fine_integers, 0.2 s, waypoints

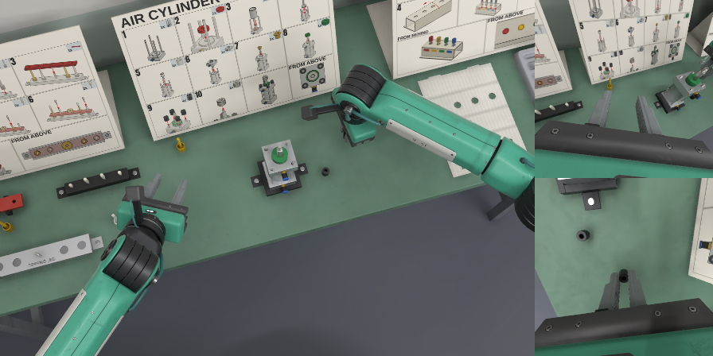R 736 -129 52, 0 0 -100, 100 7 0, 14. L 685 242 191, 72 -40 -57, -49 -87 -1, 38. Camera 291 169 1373, 29 -8 -95, -28 -96 0
73557,-12929,5181,-21408,-22980,-67,1380,68520,24208,19064,25073,-6682,13155,3773

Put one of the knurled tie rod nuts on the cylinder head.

73356,-10842,9168,-17244,-26245,-65,24,68498,24224,19070,25073,-6682,13153,3773
